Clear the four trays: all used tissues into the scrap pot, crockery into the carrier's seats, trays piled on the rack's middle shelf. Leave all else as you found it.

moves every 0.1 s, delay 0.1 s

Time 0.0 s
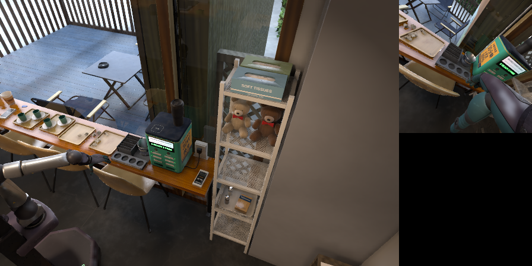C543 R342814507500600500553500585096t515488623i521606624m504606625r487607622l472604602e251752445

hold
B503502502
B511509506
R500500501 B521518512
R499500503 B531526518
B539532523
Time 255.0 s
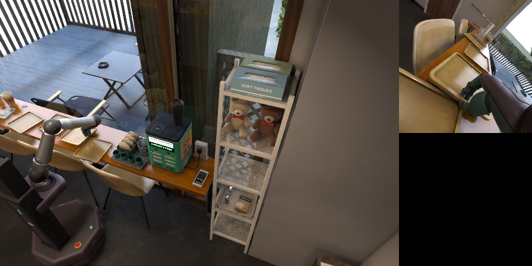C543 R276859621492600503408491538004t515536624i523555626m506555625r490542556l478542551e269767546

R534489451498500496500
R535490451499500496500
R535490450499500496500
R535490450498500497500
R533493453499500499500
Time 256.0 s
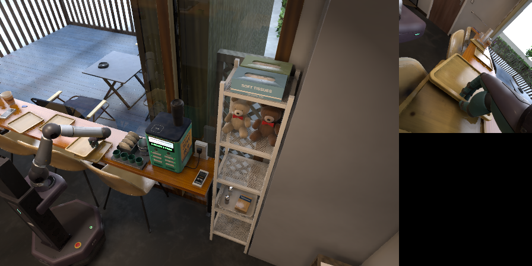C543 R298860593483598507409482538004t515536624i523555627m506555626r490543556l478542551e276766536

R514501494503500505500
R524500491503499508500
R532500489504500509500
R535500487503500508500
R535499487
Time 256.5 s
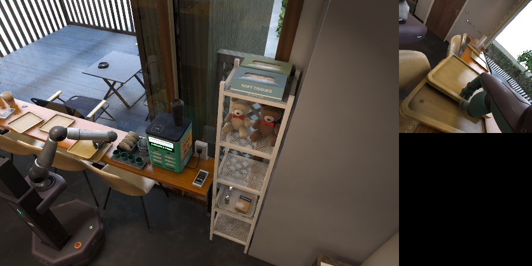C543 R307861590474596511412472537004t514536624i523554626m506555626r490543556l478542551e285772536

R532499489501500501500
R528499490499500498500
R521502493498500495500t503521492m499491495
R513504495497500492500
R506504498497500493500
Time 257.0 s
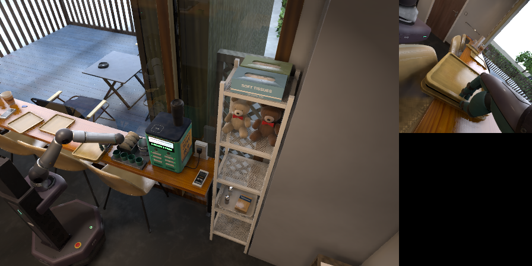C543 R317861587476597510411474537004t513536624i523554626m506556626r490543556l478542551e290776536

R501502499498499495500
R500501499
hold
R499500499500500499500
hold
hold
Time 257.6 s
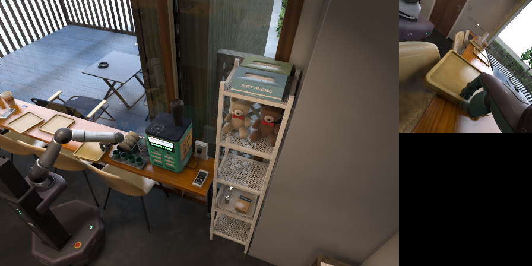C543 R318862586481598508410479537004t513536624i523554626m506556626r490543556l478542551e289775536

hold
R501501499501498504500t502511497i499492497m500496498
R502501499503496507500t500499500i500499500m500499500
R504501498504495510500t500498500i499502500m500502500
R504501498504495511500t500496500i499504500m500504500
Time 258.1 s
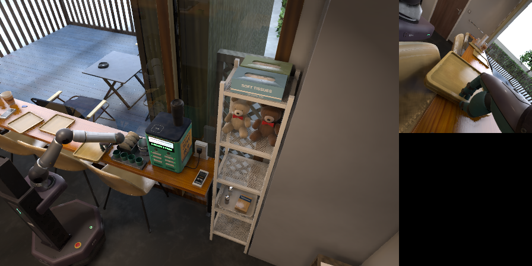C543 R318862586475596509410473534008t513534625i524555627m506557626r490543556l478542551e292778536

R503502498504495510500t500491500i501513499m500510500r500499502l500499501
R500504499503496507500t501482499i500522498m500520499r500500504l500500503
R497505500t501487499m500516499r500499504l500499503
R493505501501499502500t501493500i499509500l501498506
R488504503i500501500m500502500r500497504
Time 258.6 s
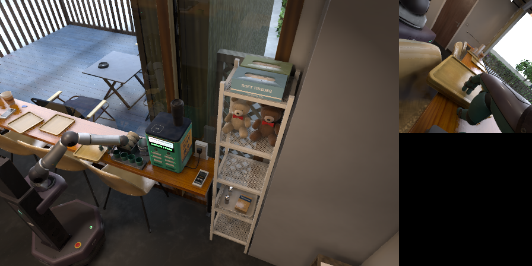C543 R318864586466593511411464529044t514518624i523577625m506576625r490542560l478540555e296783537

R482502505r500498504l500500503
R475500507r500499504l500500502
R470500509e485487505
R467500510t501500500r500500502
R464500511
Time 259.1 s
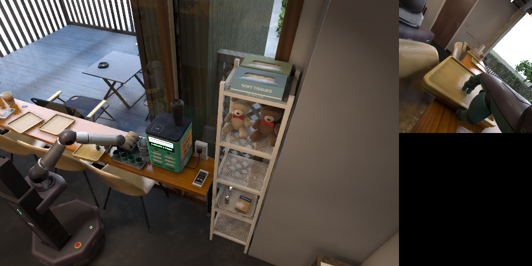C543 R309864589466593511411464529046t515515625i523576625m506577625r490540566l478539559e292779538

R463500511t501503500
R463500511l501500500
R467500509t500504499
R472500508t500504499
R481500505t500505499
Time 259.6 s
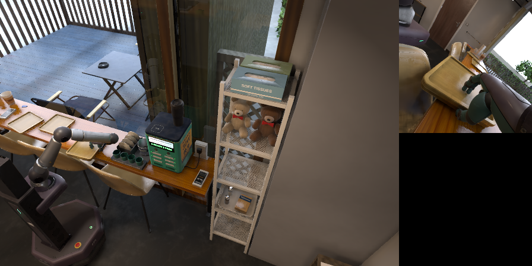C543 R296864593465593511411464529045t515516624i523576625m506577625r490540566l479539559e286774538

R488499503t500504500
R494499501
hold
Rt500504500
hold
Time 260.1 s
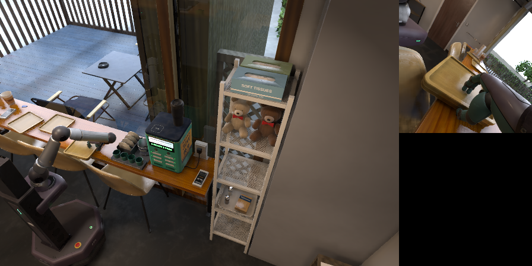C543 R293864594465593511411463529045t515517624i523576625m506577625r490540566l479539559e285773538

hold
hold
R499498499
R501489499
R503478498t500502500i500495500m501494500
R503466500t500501500i500489500m501488500
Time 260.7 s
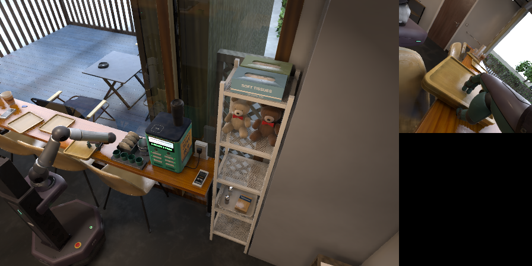C543 R294863594465593511411463528043t515518624i523576625m506576625r490540566l479539559e284772538

R498461504t500499500i500489500m500488500
R480468518499501498500t500504500i500501500m500500499
R460480533t501513498i500500499m500499498r500501498l500500499
R443491546498501497500t500510500i500497500m500497500r500501500l500499500
R434497553499501496500t500503499i500496500m500497500
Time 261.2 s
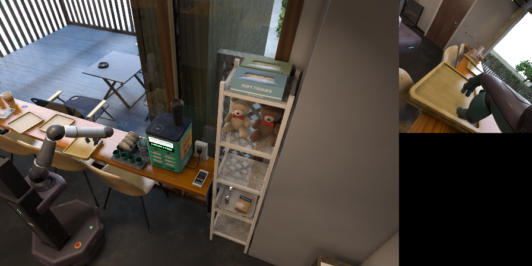C543 R287851601467594511411465529026t516526624i523568625m507567624r490540565l479539559e277767538

R430499556499502496500t500508498i499492499m499493499r500500498l500500498e473493519
R428500557499502496500t500501500i500501500m500500501r500499500l500501500
R427501557499502496500t500507499i500498500m500498500r500500499l500501499
R427501557499502496500t499499502i501501501m500502501r500500502l500500502
R427501557500502496500t500502500i500498500m500498499r500500501l500500501
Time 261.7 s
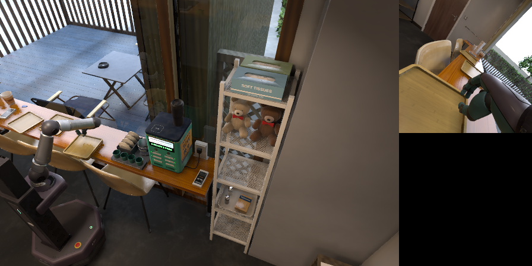C543 R260852623472596509410471532015t515533623i523563625m506562625r490540565l479540558e267766546

R428500558500502496500t500497501i500501500m500501500
R427500558500502496500
R428501558500502496500m500502501
R427501558500502496500e472517541
R431501555500502496500
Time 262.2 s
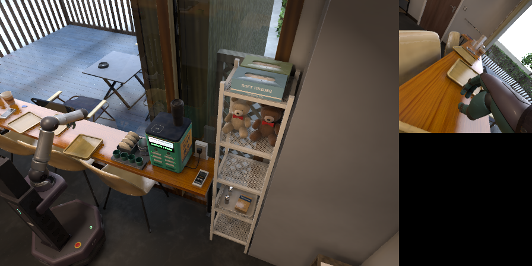C543 R232852647478597508409476534018t515531624i523563625m506563625r490540566l478539559e259770560

R449501540
R471500523
R489500510
R497499503
R499499501
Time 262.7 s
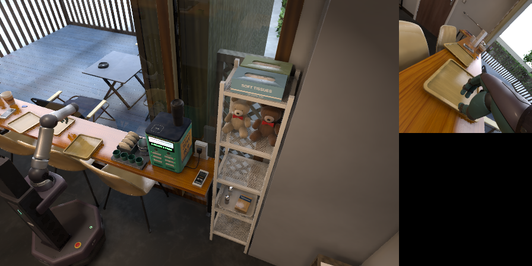C543 R216853660481598508409479536018t515531624i524564625m506563625r490540566l478539559e254774568

R500499500500500500500
hold
hold
R501508498
R501517497500501500500
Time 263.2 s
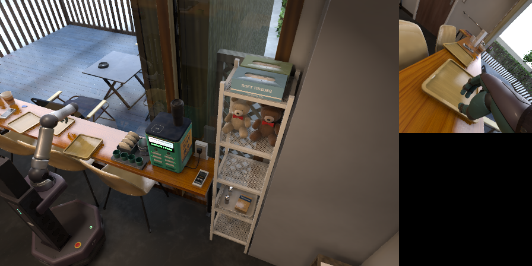C543 R216853660481598508409479536018t515531624i524564625m506563625r490540566l478539559e253774568

R501527497
R501532497
R500531497500501500500
R500525498
R500516498
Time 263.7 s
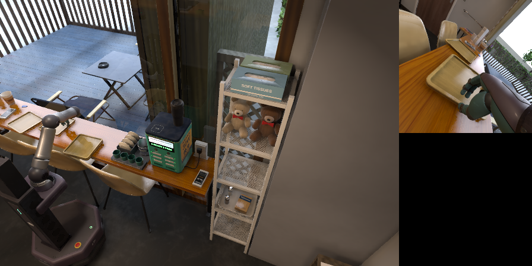C543 R216863659481598508409479537018t515531624i524564625m506563625r490540566l478539559e255778571

hold
hold
Rt500504500i500496500m500495500
hold
Rt500504500i500496500m500495500
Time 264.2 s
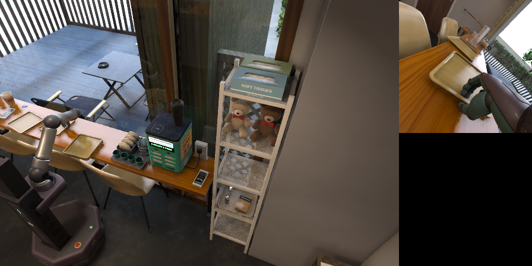C543 R216866659481598508409480537014t515532624i524562625m506561625r490540566l478539559e256778572

Rt500504500i500496500m500495500
Rt500504500i500496500m500495500
Rt500499500i500496500m500494499
Ri500496500m500494499
Rt500503499i500500499m500499499
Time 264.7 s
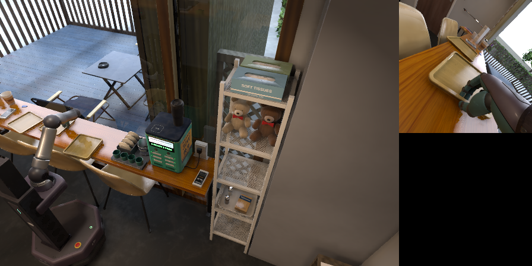C543 R216866659481598508409479537008t515534625i524556625m506556626r490540566l478539559e256778572

Rt501512497i499498499m500497499r500500499l501500499
Rt501520494i499495498m499494497r500500497l501500497
Rt502524491i498491497m499490495
Rr500500497l501500497
Rt502521492i498490496m499489495r500500497
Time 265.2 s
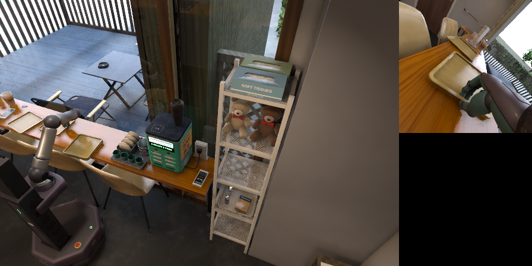C543 R216866659481598508409479537004t515537624i523556625m506556625r490540563l479539556e256778572

Rr500500497l500500498
Rr500500497l500500498
hold
Rr500501497l500501498
R501500498
R503498491500500499500
R506495482499500498500m500490495r499501499l500501499
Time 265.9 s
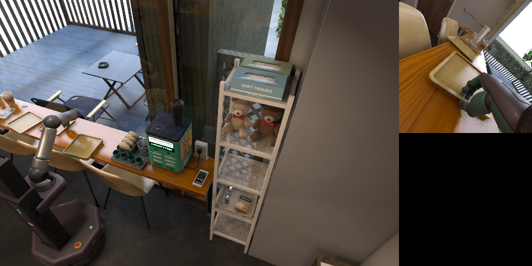C543 R216866659481598508409480537004t515536624i524555625m505556625r491541557l479540552e256778571

R511491469498500496500
R515486458498500495500
R518484449498500494500m500491496r500501499l500501499
R519484443498500494500
R521485438497500494500e488469452
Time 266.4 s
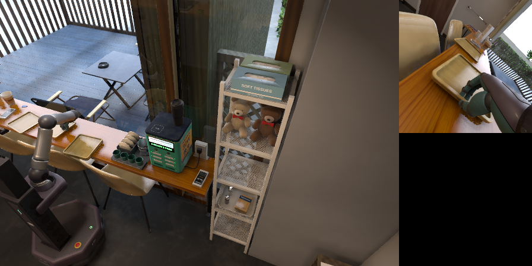C543 R222862643488599506408487538004t517537624i524557625m507555625r490542556l478542551e255768558

R522485436497499494500
R526485438497499494500
R529485441497499494500t499521491i498488495m499492496r500501500
R533485449497499493500
R537484456497500493500
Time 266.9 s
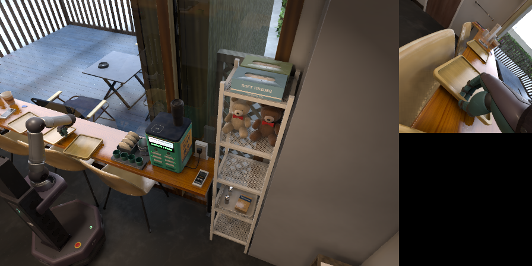C543 R232856619496600502407496537004t517537624i524557625m507555625r490543556l478542551e249757539

R542483465497500493500
R546482472496500492500
R550482477496499492500
R551481480496499492500
R553481482496500492500
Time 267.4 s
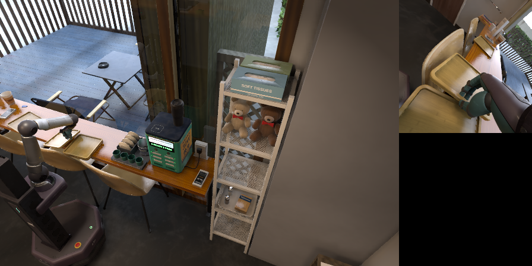C543 R251850608507600498407507537004t516537624i525556625m507556626r490543556l478542551e246755530

R553481483496500492500
R553481483496500491500
R551484484497500493500
R540495487501500500500
R528511491504500511500
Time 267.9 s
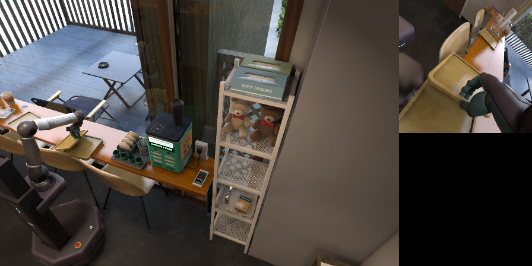C543 R271844601516599494408517537004t515537624i525556625m507556626r490543556l478542551e248755528

R521531492509500524500
R519543493512500532500t501520493m498489495
R515537495511501527500
R510522496
R509509496504500509500
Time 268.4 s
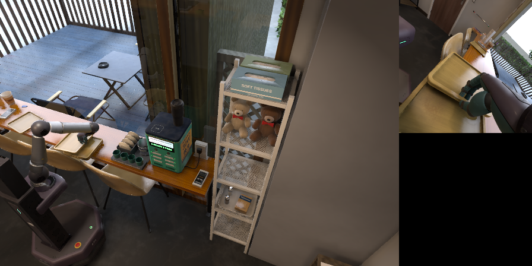C543 R277856600484598506409483537004t514537624i524555625m505556626r490543556l478542551e263760536

R514502494503500506500
R524500492503500508500
R533499489503500509500
R537499488503500508500t503521492m500489494
R536499488
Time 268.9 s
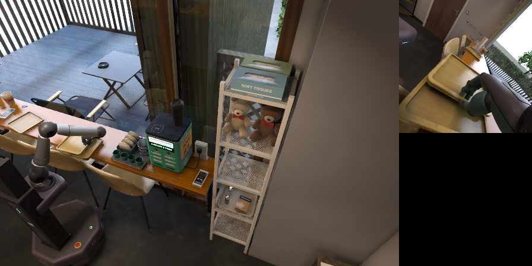C543 R286857597474596510411472536004t514537624i524555625m505557626r490543556l478542551e272765537

R534499489501500501500
R529499490499500498500
R522501493498500495500
R513503496497500493500
R506504498498500493500
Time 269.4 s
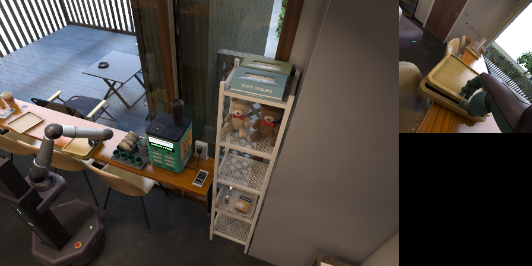C543 R297857593476597509410474536004t514537624i524555625m506557626r490543556l478542551e277767538

R502503499498500495500
R500501499499500497500
hold
hold
hold
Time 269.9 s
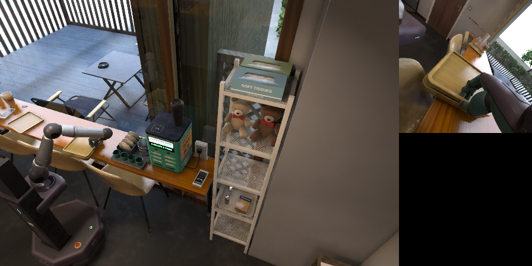C543 R297858593481598508409479536004t514537624i524555625m505556626r490543556l478542551e275766538

hold
hold
R499500499
Rt504521492i497489496
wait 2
Rt502511497i499495498m500494498
Rt499500500i501500500m500499500
Rt500498500i500502500m500502500
Rt500496500i500504500m500504500
Rt500495499i500507499m500507499r500499502l500499501
Ri500506500m500507499r500500504l501498505
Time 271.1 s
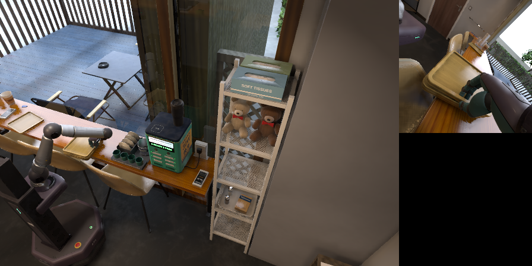C543 R297858593481598508409479536011t514533625i524558625m506559626r490543556l478542551e275766538

Rm500503500r500499504l500499503
Rt501500500r500497504l501498505
R500494499m501499500r500498504l500499504
R500484499r500498503
R493475502r500500502l500500502
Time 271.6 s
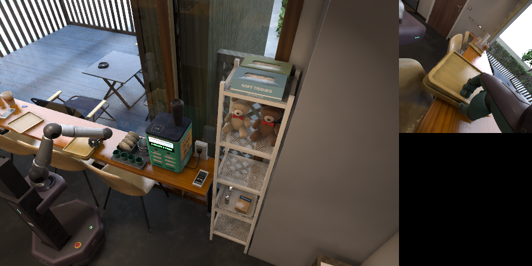C543 R297858593481598508409479536018t515530624i524563625m506564625r490540563l478539558e275766537

R481470508r500500502
R461474516500501500500l501500501e471485496
R442484525500502500500r500500502
R427492531500503500500
R419497534
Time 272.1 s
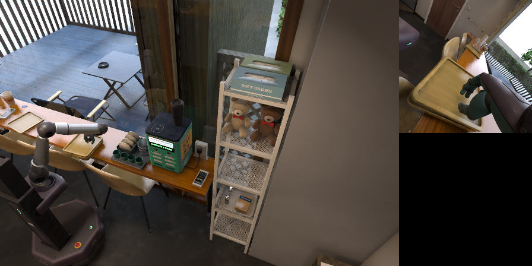C543 R285849599481598508410480538018t515531624i524563625m507563625r490540566l479539559e264761535

R416499535500503500500
R415500535
R415500535501503501500
R414500535501503501500
R414500535501503500500
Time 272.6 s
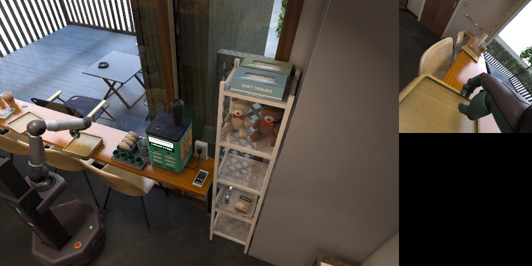C543 R252849614481598508411480541018t515531624i524563625m507563625r490540566l479539559e254757535

R414499535501503500500
R415499535501503500500
R415499535501503501500
R415499536501503501500
R415499536501503500500
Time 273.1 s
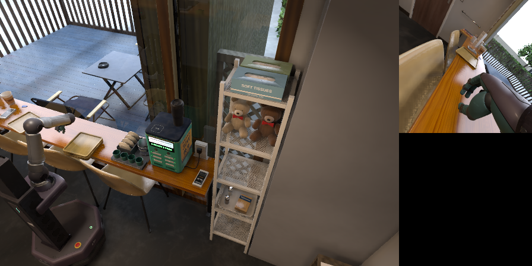C543 R218849628482598509413480544018t515531624i524563625m507563625r490540566l479539559e248758541

R415500536501503500500e481510533
R415500536501503500500e476513536
R415499536501503501500e472515538
R415499536501503501500
R415499537501503501500
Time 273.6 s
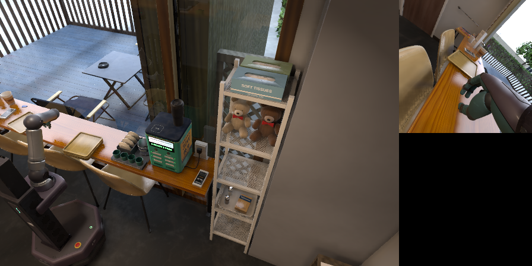C543 R185849643482598509414480547018t515531624i524563625m507563625r490540566l479539559e239763555

R415500537501503500500
R415500537501503500500
R415500537501503500500
R429500530501503500500
R453500520
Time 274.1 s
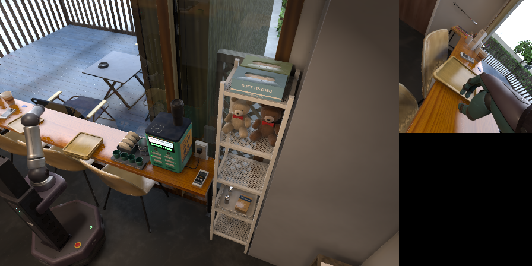C543 R151849658482598510416480551018t515531624i524563625m507563625r490540566l479539559e221774569

R477499510
hold
hold
hold
hold
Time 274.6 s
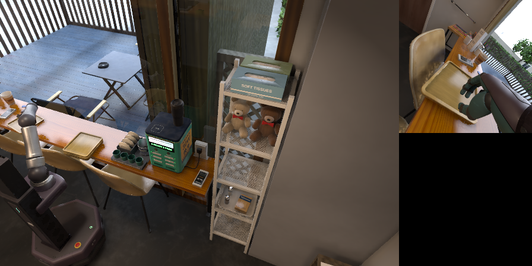C543 R142849662483598511417479552018t515531624i524563625m507563625r490540566l479539559e216777571

hold
hold
hold
R502499499
hold
hold
R501498498
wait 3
R500506499
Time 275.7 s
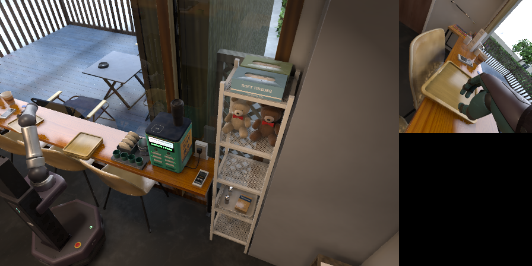C543 R143849662483598511417479552018t515531624i524563625m507563625r490540566l479539559e217777571

R500514499
R501525499
R501531499e499511510
R501532499e499512511
R500530499e499512511
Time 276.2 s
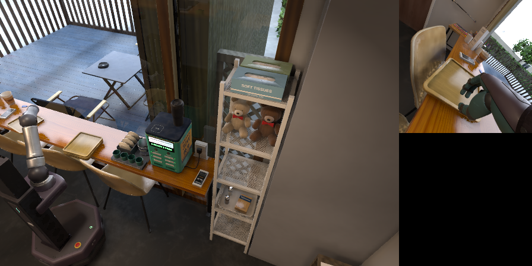C543 R143857662483598511417479552018t515531624i524563625m507563625r490540566l479539559e217779574

R500525499
R500520499
R501513499
hold
hold
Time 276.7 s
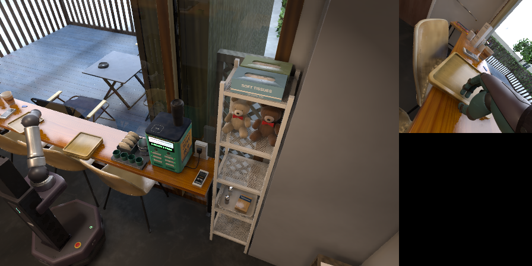C543 R143866662483598511417480552018t515531624i524563625m507563625r490540566l479539559e217782577

Rt500504500i499496500m500495500
hold
Rt500504500i500495500m500495500
Rt500504500i500496500m500495500
Ri500496500m500495500
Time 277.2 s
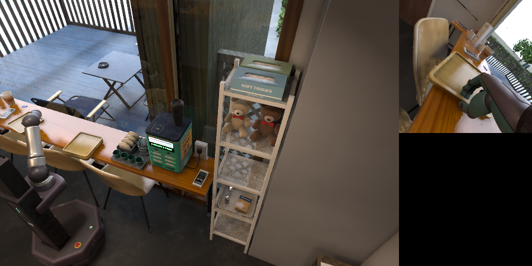C543 R143866662483598511417479552009t515535624i524559625m507558625r490540566l479539559e217782577

Rt500499500i500495500m500495500
Ri500497500m499500500
Rt500510497i499497499m499496498r500501499
Rt502519494i498495497m499494496r500500497l500500497
Rt503524491i498492496m499490495
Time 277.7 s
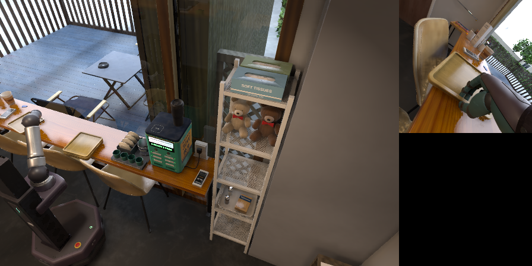C543 R143866662483598511417479552005t515535624i523555625m506556625r490540565l479539559e217782577

Ri498491496r500500497
Rt502521492r500500497l501501498
Rr500500497l501501498
Rr500500497l500501498
hold
Rr500501497l500500498
hold
R502499498l500501498
R509498494r499501499l500501498
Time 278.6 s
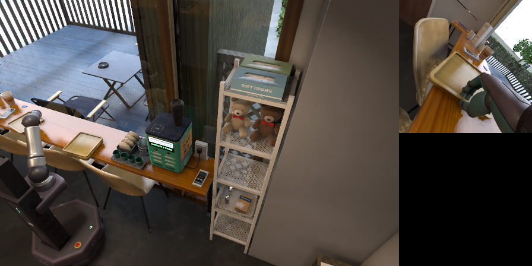C543 R143866662483598511417479552004t515537624i523556625m505556625r491541558l479541553e217782577

R518497489499500499500
R530494483499500498500
R538492479498500497500t502520492r500501499
R545490476498500497500
R548490473498499497500
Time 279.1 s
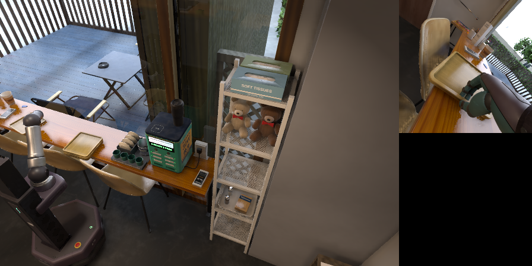C543 R152865657485598510416482552004t515537624i523556625m505556625r490542557l478542551e225776572

R552489472498499497500
R555489470498498496500e524476472
R559489468498497496500e523476469
R562489466497496495500
R565489464497495495500
